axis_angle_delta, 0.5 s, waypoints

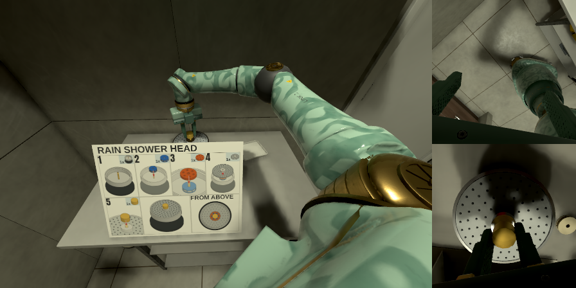R 590 -303 150, -1 0 -100, -31 -95 1, 29. L 344 386 351, 0 0 -100, 0 -100 0, 110. Base. Head -41 42. Camera 135 -55 546, 56 -49 -67, -66 -75 0

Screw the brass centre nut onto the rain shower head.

right position: 0.0 0.0 -1.4; rotation: 0.82 -0.58 -0.01 0.5; gripper: 1.5
left position: 0.0 0.0 0.0
base: 0.0 0.0 0.0
